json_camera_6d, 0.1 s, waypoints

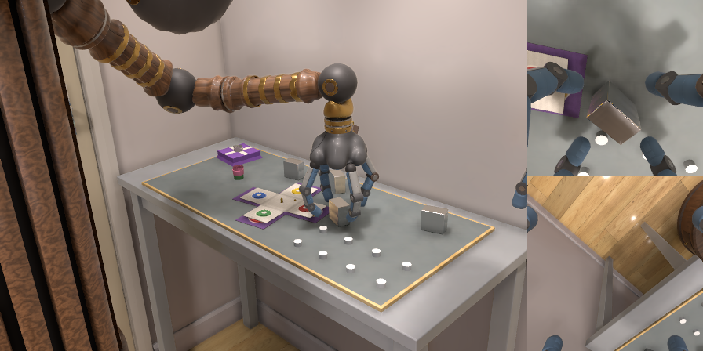R 447 61 698, 7 92 39, -64 -26 72, 195, tips 0 -110 179, 109 0 179, 0 109 179, -109 0 179. L 174 66 1222, 7 92 38, 94 -18 27, 91, tips 0 55 179, 56 0 179, 0 -55 179, -55 0 178. Camera 598, -7 -92 -39
{"right": {"position": [0.447, 0.061, 0.698], "rotation": [-0.762, 0.296, -0.576, -0.644, -0.255, 0.721], "gripper": 0.195, "thumb": [0.000, -0.110, 0.179], "index": [0.109, 0.000, 0.179], "middle": [0.000, 0.109, 0.179], "ring": [-0.109, 0.000, 0.179]}, "left": {"position": [0.174, 0.066, 1.222], "rotation": [-0.322, -0.343, 0.883, 0.944, -0.183, 0.273], "gripper": 0.091, "thumb": [0.000, 0.055, 0.179], "index": [0.056, 0.000, 0.179], "middle": [0.000, -0.055, 0.179], "ring": [-0.055, 0.000, 0.178]}}

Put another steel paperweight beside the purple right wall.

{"right": {"position": [0.447, 0.061, 0.698], "rotation": [-0.763, 0.296, -0.575, -0.643, -0.256, 0.722], "gripper": 0.195, "thumb": [0.000, -0.110, 0.179], "index": [0.109, 0.000, 0.179], "middle": [0.000, 0.109, 0.179], "ring": [-0.109, 0.000, 0.179]}, "left": {"position": [0.174, 0.028, 1.227], "rotation": [-0.467, -0.310, 0.828, 0.882, -0.235, 0.409], "gripper": 0.091, "thumb": [0.000, 0.055, 0.179], "index": [0.056, 0.000, 0.179], "middle": [0.000, -0.056, 0.179], "ring": [-0.056, 0.000, 0.178]}}
